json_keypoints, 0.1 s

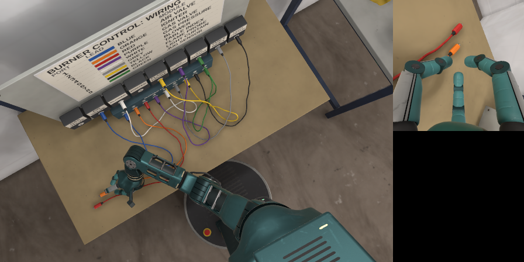R 372 381 68, 10 77 -63, 87 24 43, 25, tips 0 -20 152, 18 10 152, -18 10 153. Base. Camera 269 62 1281, 11 -6 -99, -51 -86 0
{"arm": {"points": [359.6, 288.8, 144.2, 352.1, 375.7, 58.8, 390.9, 386.4, 77.9], "thumb": [0.0, -20.5, 152.0], "index": [17.7, 10.2, 152.1], "middle": [-18.0, 10.4, 152.5]}, "base": [0.0, 0.0, 0.000]}

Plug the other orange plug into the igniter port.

{"arm": {"points": [362.0, 288.2, 127.0, 351.1, 375.7, 42.6, 390.4, 386.1, 59.9], "thumb": [0.0, -20.0, 152.2], "index": [17.7, 10.3, 152.1], "middle": [-17.9, 10.4, 152.5]}, "base": [-0.1, 0.0, 0.000]}
